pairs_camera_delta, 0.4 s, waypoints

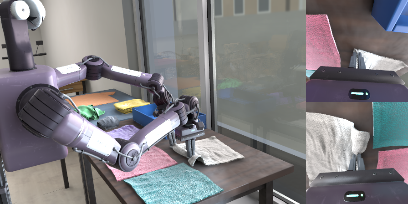R 154 210 1246, 8 97 25, -89 18 -42, 4. L 88 181 1369, 23 97 -7, 89 -18 42, 4. Base. Camera 544, -8 -97 -25

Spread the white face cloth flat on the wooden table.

R: position x=+1 y=+0 z=+1 rotation rx=-0.1 ry=+0.0 rz=+0.1 grip=+15 | L: position x=+1 y=+0 z=+0 rotation rx=-0.1 ry=+0.1 rz=+0.0 grip=-2 | base forward=+0 left=+0 turn_left=+0.0
